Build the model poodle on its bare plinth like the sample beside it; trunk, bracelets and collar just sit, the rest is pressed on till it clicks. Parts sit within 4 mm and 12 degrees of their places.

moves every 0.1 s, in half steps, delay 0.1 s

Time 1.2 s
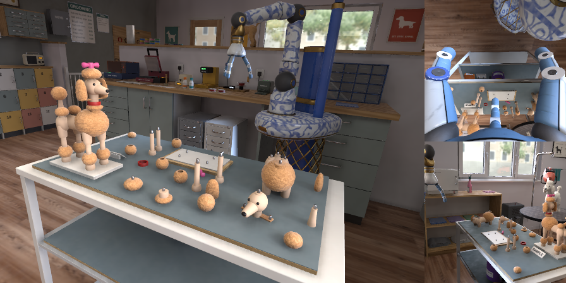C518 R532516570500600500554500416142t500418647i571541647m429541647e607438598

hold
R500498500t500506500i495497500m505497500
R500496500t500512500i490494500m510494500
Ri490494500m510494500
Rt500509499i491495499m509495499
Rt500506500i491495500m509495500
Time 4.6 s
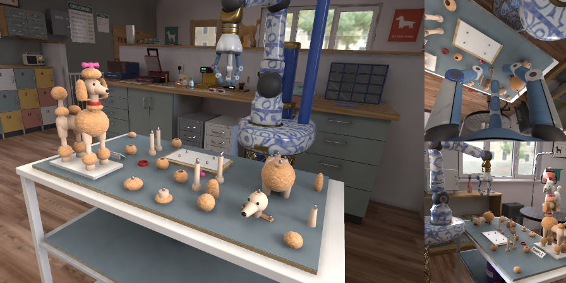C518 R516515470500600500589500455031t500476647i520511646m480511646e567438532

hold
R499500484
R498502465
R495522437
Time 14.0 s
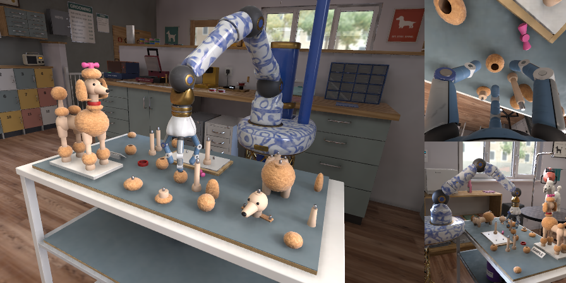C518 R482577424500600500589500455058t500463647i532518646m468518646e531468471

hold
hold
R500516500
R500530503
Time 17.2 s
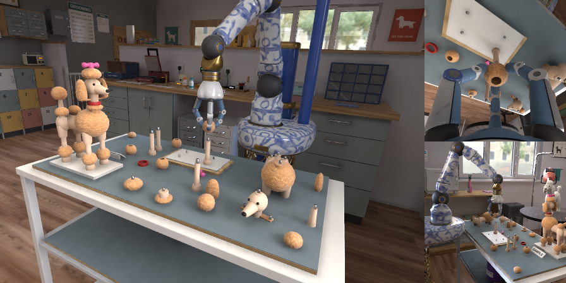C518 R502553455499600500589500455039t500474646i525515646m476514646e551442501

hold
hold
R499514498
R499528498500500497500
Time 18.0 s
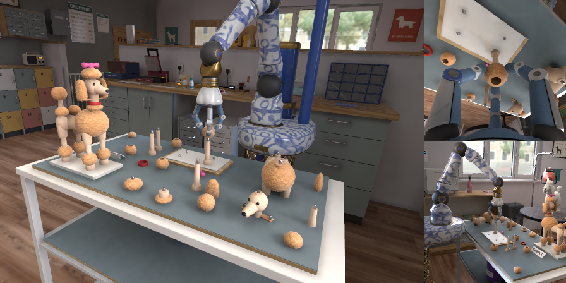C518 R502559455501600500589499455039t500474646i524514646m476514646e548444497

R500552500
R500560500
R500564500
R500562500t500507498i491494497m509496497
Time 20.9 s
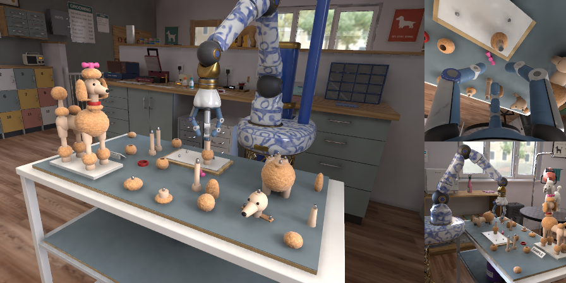C518 R500557439501600501589500455040t500473646i525514646m475514646e546449488

R484498404m503498501
R484506404i496498500m504498500
R486512407i499499500m501500500
R488520428t500505499i495497498m505497498
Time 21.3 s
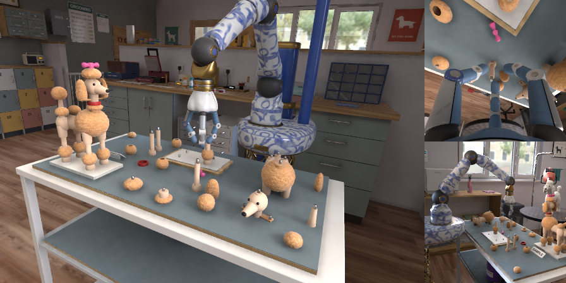C518 R497558419501600501589500455033t500476646i521512646m478513647e542458476

R492524450t500501500i499499500m502499500
R494516475t500502499i497498499m503498499
Rt500498501i501501501m500500501
hold
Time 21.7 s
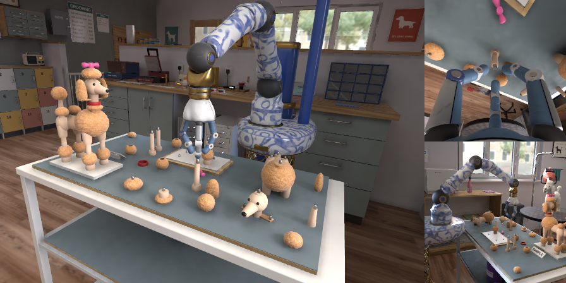C518 R495562412500600500589500455028t500478646i519511646m481511646e540463471

Rm499500501
R500500500t500499500
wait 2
R500514500
R498534501
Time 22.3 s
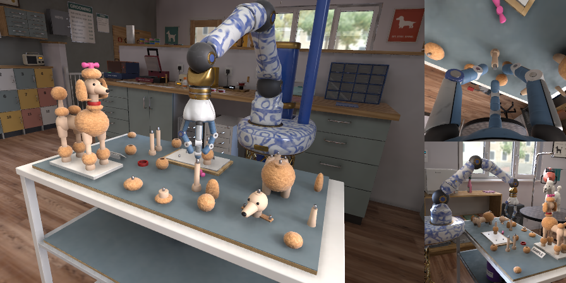C518 R495562412500600500589500455031t500476647i520512646m480512647e540463470

R498556501
R498572501
R500580500
R500576500t500503500i498499500m503499500
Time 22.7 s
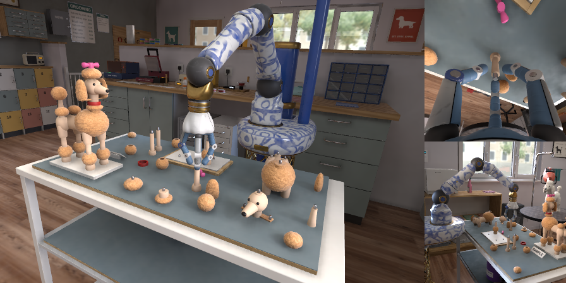C518 R495574412500600500589500455031t500476647i520512646m480512647e537469466

R500554500t500505500i496498500m505498500
R500528500t500505500m505497500
Rt500505500i496497500m505497500
R500502500t500505500i496497500m505497500
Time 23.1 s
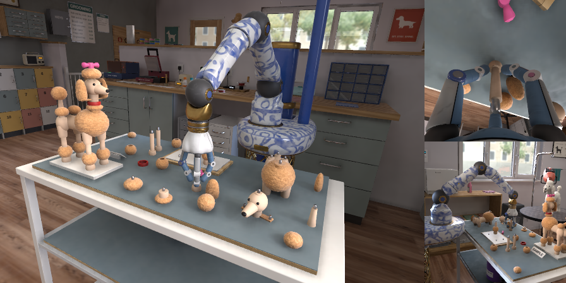C518 R495584412500600500589500455022t500481647i517510646m484510647e535472464

Rt500505500i496497500m505497500
Rt500505500i496498500m505497500
Rt500503500i496498500m505497500
Rt500504498i495497498m505497497
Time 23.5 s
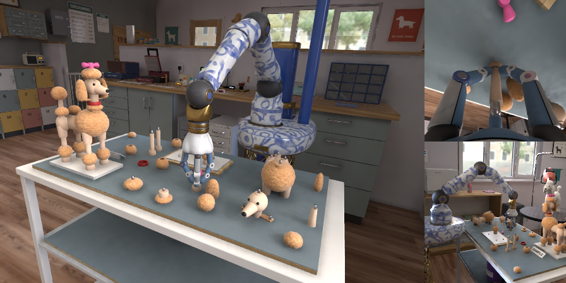C518 R495584412500600500589500455013t500486647i514508647m488507648e535472464

R500496500t500510494i487492492m513492491
R500480500t500516490i480488486m520488485e511492502
R497462507500502500500t500517490i479488485m521488485
R490448534500510500500
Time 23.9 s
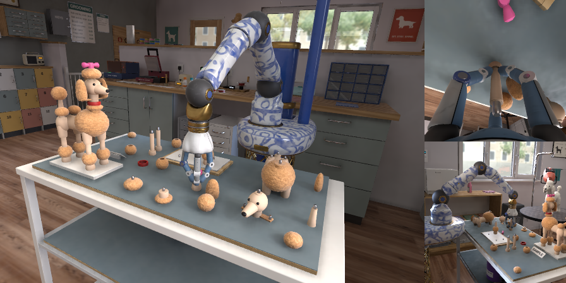C518 R495582412500600500589500455010t500487646i512507646m489506646e537470465

R477444565500520500500
R470454587500524500500
R467468596500526500500t500516492i480488487
R467478599500526500500
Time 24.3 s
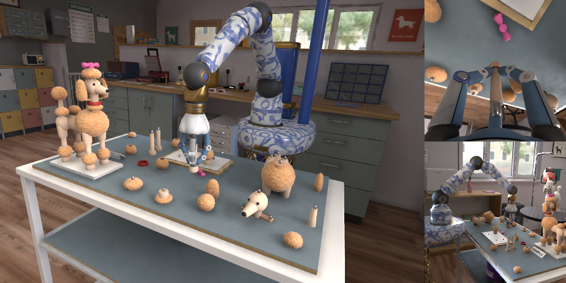C518 R490572426500600499582500443010t500487646i512507646m489506646e537460476

R466482602502526499500
R466488602503526500500
R465494600503524500500
R463498601500524500500
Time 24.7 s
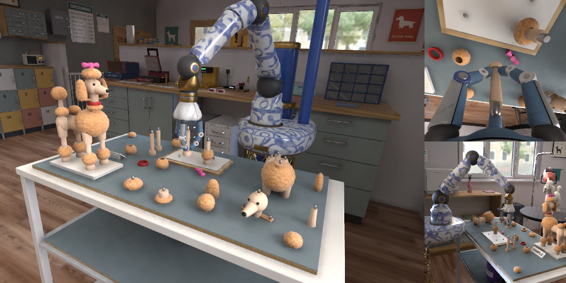C518 R483568448499600499569500428010t500487646i512507646m489506646e536454485

R465502597500524500500
R473512580500522500500
R480516555500516500500
R489512527e493504497
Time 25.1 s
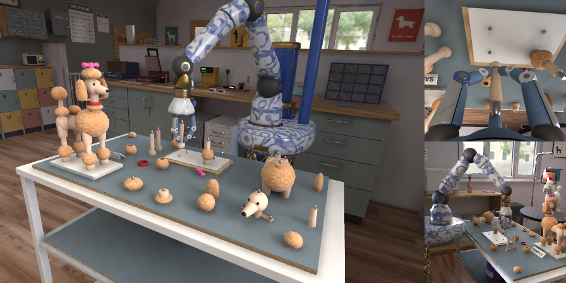C518 R477570466499600499557499418010t500487646i512507646m489506646e532452491

R497504509503502500500
hold
hold
hold
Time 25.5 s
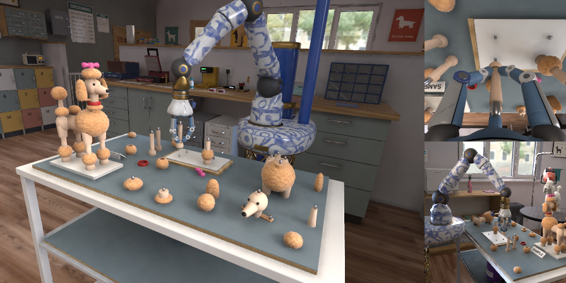C518 R476571468499600500555500417010t500487646i512507646m489506646e533453490

R500516500502500499500
R498530501504500495500
R498534501
R500530500
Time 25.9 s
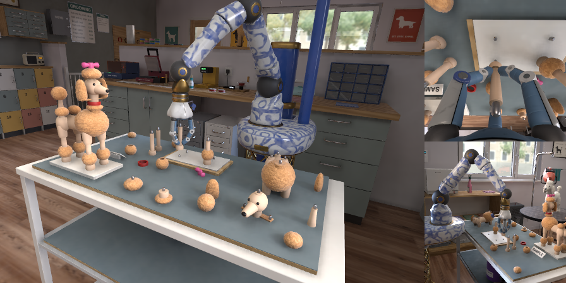C518 R475575469501600502555501416010t500487646i512507646m489506646e530456488

R502528499
R500526500
R498516501
hold
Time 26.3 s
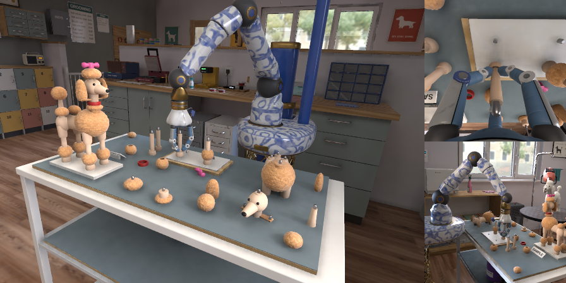C518 R475581469501600502555501417010t500487646i512507646m489506646e527458486

R500502500
hold
hold
R500508500
R500516500
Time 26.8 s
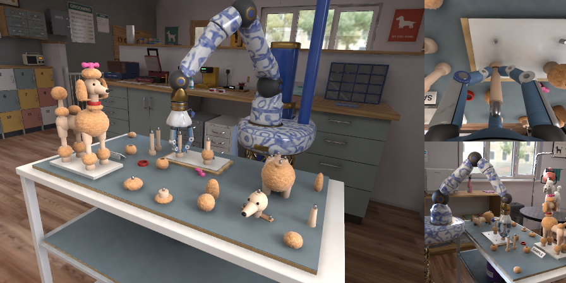C518 R475581469501600501555500417010t500487646i512507646m490506646e527458486

R500522500i480488486m520490487
R500528500t500516491m520488486
hold
R501524502
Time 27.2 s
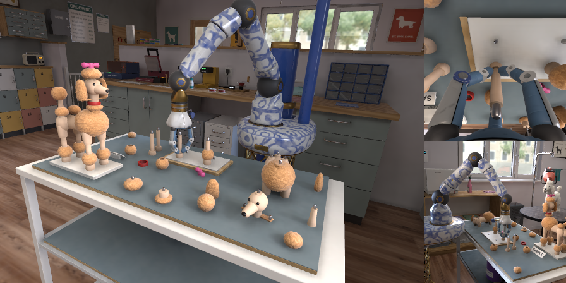C518 R475582468501600501555500417009t500488645i513507645m490506645e526458486

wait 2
R500512500t500508496i489494495m510494495
R500500500t500500501i499500500m501500500
R500500500t500499500i501500500m499500500
R500500500t500499500i501500500m499500500
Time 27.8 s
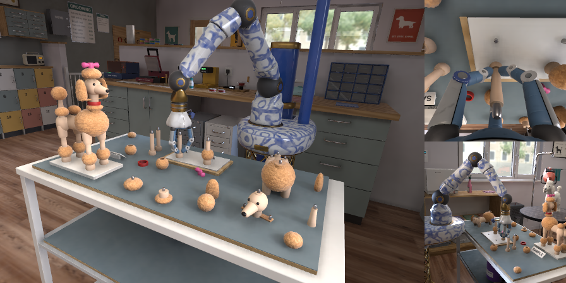C518 R475581468501600501555500417012t500486646i514508645m489507645e527458486

Rt500498499i501501499m499501499
Rt500498499i502501499m498501499
Rt500494500i505503500m494503500
Ri505503501m494503501
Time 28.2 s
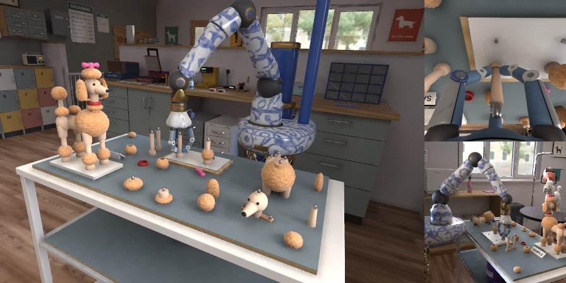C518 R475581468501600501555500417018t500483645i516509645m487508645e527458486

R500498500t500495501m495503502
R500482500i500500501
R500460500m498501501
R500432500
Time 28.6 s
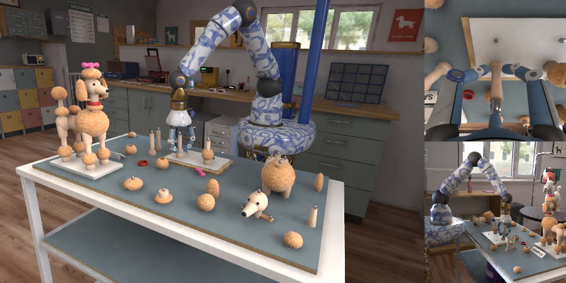C518 R475577468501600501555500417027t500479646i519511646m482511646e529456488

R499414498500498500500t500496500i503502500m496502500
R491416487500494500500t500491500i508505500m492505500
R480436468500488500500t500486500i512507500m488507500
R467480445500484500500t500488500i511506500m489506500
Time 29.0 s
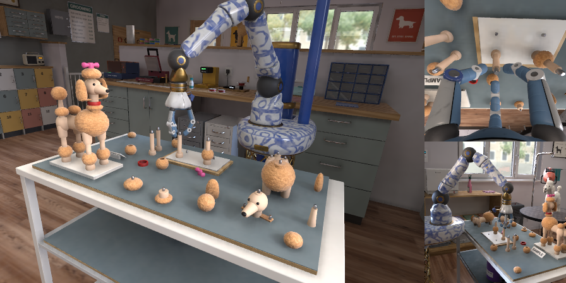C518 R473561465501600501559500419042t500471646i525514646m475514647e534451492

R456524430500480500500e464542452
R455554432498478501500e453556447
R462564439498478501500
R474564459497480502500
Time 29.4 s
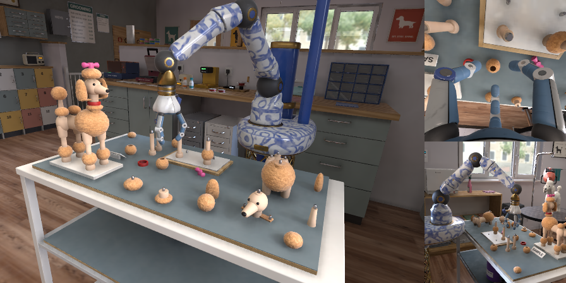C518 R465569451501600501570500429058t500463646i532518646m468518647e525462482

R484554477497486502500
R493532490
R499512498498498501500
hold
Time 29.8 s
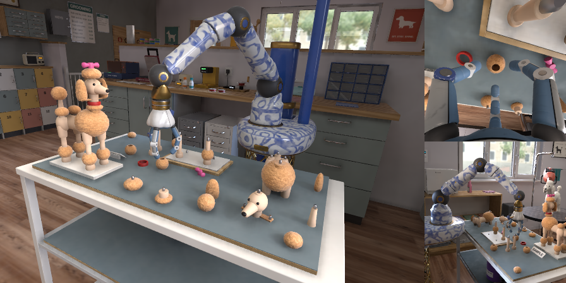C518 R463577448500600500575500434058t500463646i532518646m468518647e521467480

hold
hold
R500514500
R502530499
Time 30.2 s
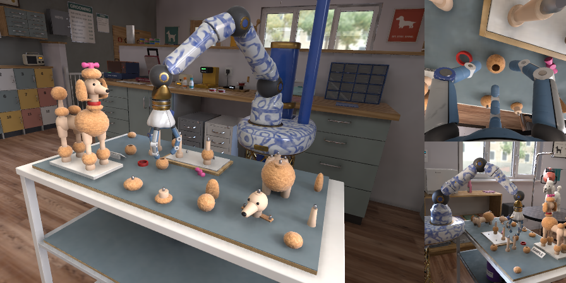C518 R463578448500600500575500434058t500463646i532518646m468518647e521467480

R502540499
R501540502t500502500i498499500m502499500
R500530503t500504500i496498500m504498500
R500520500t500504500
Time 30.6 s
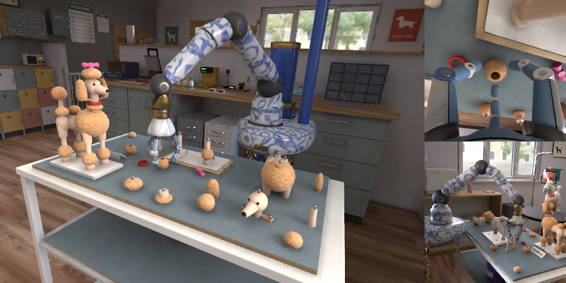C518 R463586449500600500575500434055t500465646i531517646m469518647e519471478

Rt500504500i496498500m504498500
R500502500t500504500i496498500m504498500
Rt500504500m504498500
Rt500504500i497498500m504498500
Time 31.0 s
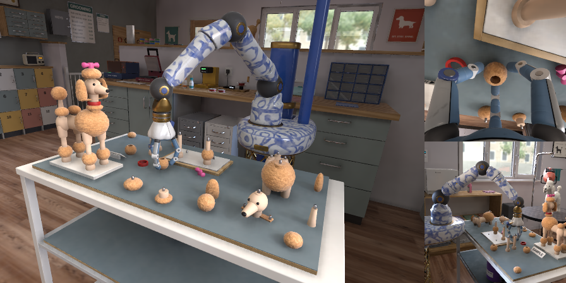C518 R463587448500600500575500434045t500470646i526515646m474515646e518471478

Rt500504500i497498500m504498500
Rt500504500i497498500m504498500
R500496500t500501500i499500500m501499500
R500480500t500504499i495497499m505497498
R501456502t500507497i491494496m509494496
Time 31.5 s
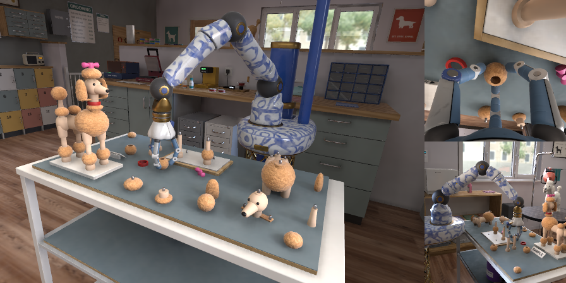C518 R463586448500600500575500434041t500472647i525515647m476514647e519470478

R507426510t500509496i489493495m511493495
R515406521t500508497
R522402536i490494496m510494496e548440537
R532408549502500499500
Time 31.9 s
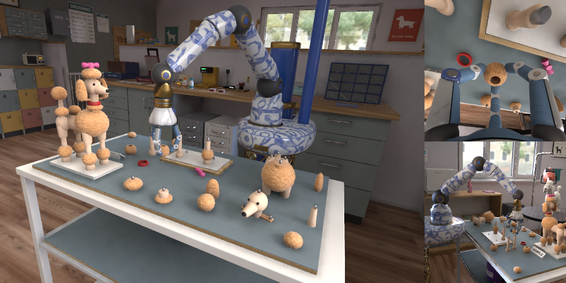C518 R465570451499600499575500434039t500473646i524514646m477513646e526459485

R540416560
R542428568
R538458561
R530486547
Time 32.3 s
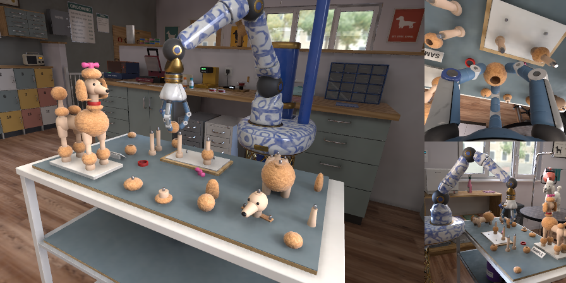C518 R473554464499600499575500434039t500473646i524514646m477513646e537448496

R517498525
R507500510
hold
hold
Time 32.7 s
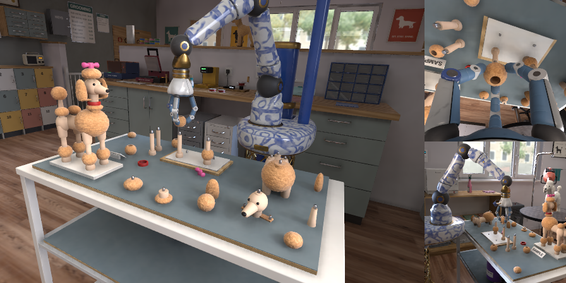C518 R476553469500600500575500434039t500473646i524514646m477513646e539447498

hold
R499518498502500499500
R499536498
R499542498
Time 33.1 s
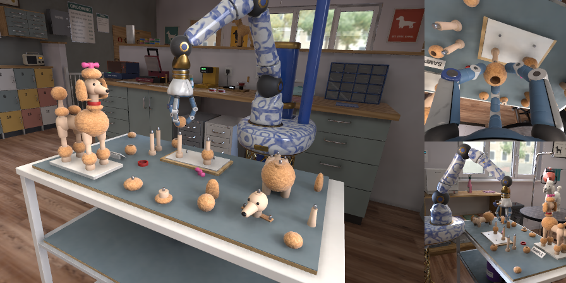C518 R476556468500600501575500434039t500473646i524514646m477513646e537448496

R500544500
R500552500500500500500
R499560498
R500564500
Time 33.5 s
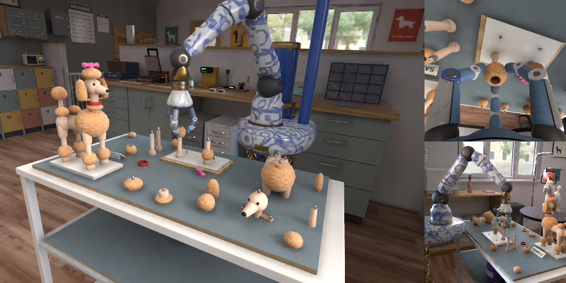C518 R476566468501600501575500434039t500473646i524514646m477513646e532452493

R503562500
R500550500
R500534500
R500518500
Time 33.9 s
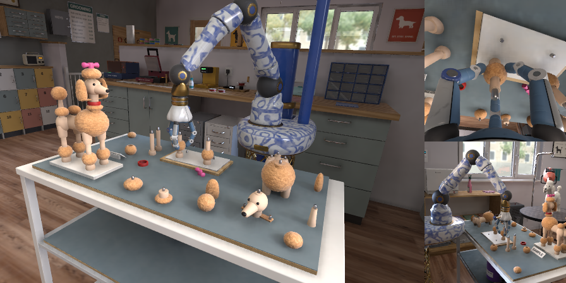C518 R476578468501600501575500434039t500473646i524514646m477513646e527456489

hold
hold
R500500500t500506498i493495497m507496497
R500498500t500502499i497498499m503499499
Rt500499500i501500500m499500500
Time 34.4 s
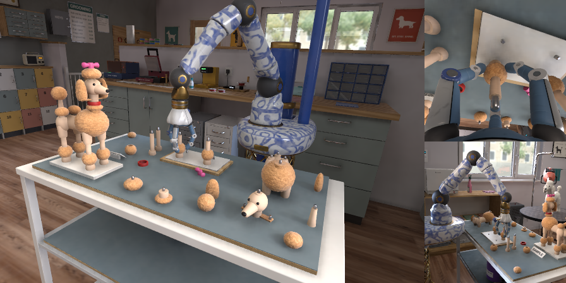C518 R476579468500600501575500434040t500472646i525514646m477514646e527456489

Rt500499500i501501500m499500500
Rt500498500i501501500m498501500
Rt500498500i502501500m498501500
Rt500496500i503502500m496502500
Rm496502500
Rt500497500
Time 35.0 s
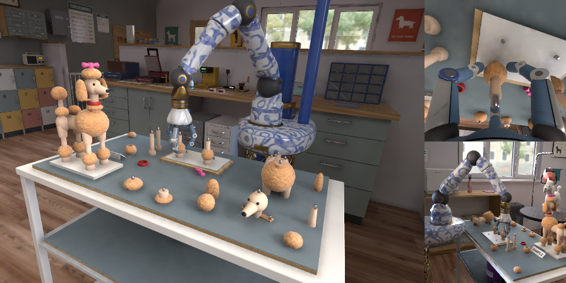C518 R476579468501600501575500434048t500468646i528516646m473516646e527456489

R500486500i501501500m498501500
R500466500m500500501
R500438500t500506500i495497500m505497500e531476513
R501414502500502500500t500508500i494496500m506497500
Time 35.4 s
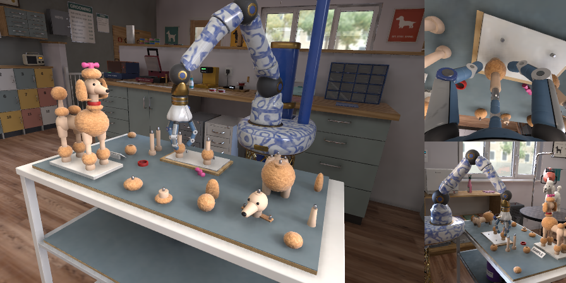C518 R476572468500600501575500434050t500467646i528517646m472516647e531453491

R491416511500514500500t500503499i496497499m505498498
R474442526500528500500t500501500i499499500m502499500
R462466536502534499500t500504500i497498500m503498500
R458480541500536500500t500503501
